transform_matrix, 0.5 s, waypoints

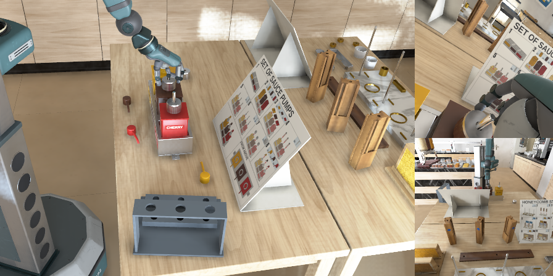R 243 -496 974, 8 2 -100, 21 -98 0, 29, tips 3 17 125, 26 76 125, 6 45 70. Base. Camera -874 -885 1723, 75 16 -64, 27 -96 7
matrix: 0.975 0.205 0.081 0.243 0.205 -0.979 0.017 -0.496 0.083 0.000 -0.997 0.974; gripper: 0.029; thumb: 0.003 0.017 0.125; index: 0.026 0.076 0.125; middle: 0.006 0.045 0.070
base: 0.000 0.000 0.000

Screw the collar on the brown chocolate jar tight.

matrix: 0.976 0.205 0.080 0.243 0.204 -0.979 0.017 -0.496 0.082 0.000 -0.997 0.974; gripper: 0.000; thumb: 0.002 0.034 0.125; index: 0.029 0.059 0.124
